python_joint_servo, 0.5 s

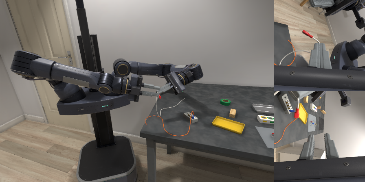R joints -8 69 47 90 145 8 57, 466 304 191, 21 95 -23, 0 23 97, 20. L joints 91 80 102 89 151 -91 -28, 387 345 150, 10 -94 -33, -61 -32 73, 0. Torso joints 470. Camera 1039 102 445, -91 18 -38, 22 97 -6
right.servo_j([-0.143, 1.212, 0.821, 1.564, 2.532, 0.134, 0.991])
right.gripper.move(0.020)
left.servo_j([1.581, 1.391, 1.776, 1.557, 2.629, -1.588, -0.490])
left.gripper.move(0.000)
torso.move(0.470)

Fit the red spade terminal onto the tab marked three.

right.servo_j([-0.099, 1.280, 1.039, 1.395, 2.446, -0.445, 1.098])
left.servo_j([1.581, 1.388, 1.778, 1.556, 2.632, -1.589, -0.488])
torso.move(0.468)
